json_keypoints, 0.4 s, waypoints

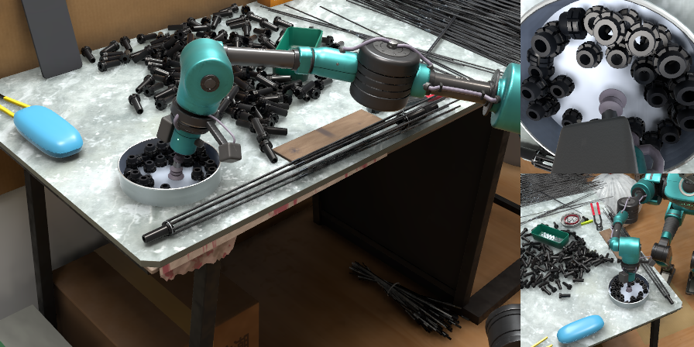R 744 -105 692, 31 4 -95, -47 -86 -19, 40. Camera 549 895 1344, 5 -84 -54, -100 -7 1
{"arm": {"points": [707.2, -110.7, 806.4, 758.5, -79.5, 698.2, 730.3, -131.2, 686.6]}}

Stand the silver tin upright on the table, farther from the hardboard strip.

{"arm": {"points": [698.9, -113.2, 856.1, 750.2, -81.9, 748.0, 722.1, -133.6, 736.4]}}
